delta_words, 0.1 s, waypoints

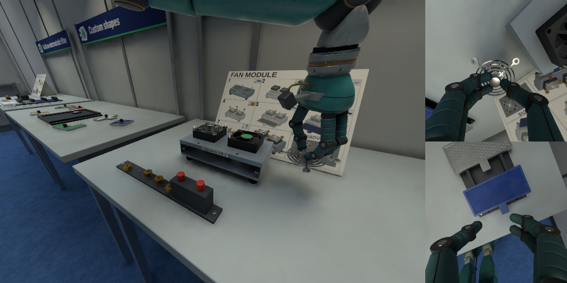R 424 55 -49, 20 96 17, 60 1 -80, 47, tips 0 -33 145, 12 31 146, -12 31 146. L 202 139 266, 13 99 11, -23 -7 97, 12, tips 0 15 145, 12 -15 147, -12 -13 146. Base. Head 32 25. Camera 249, 0 42 91, 100 0 0

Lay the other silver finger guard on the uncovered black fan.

R right 0 ccw 1 open 1t500500500i500500500m500500500 L left 33 up 35 away 28 tipnear 1 ccw 17 tipright 3 close 12t500492497i500508498m500505498 B500500500 E496500
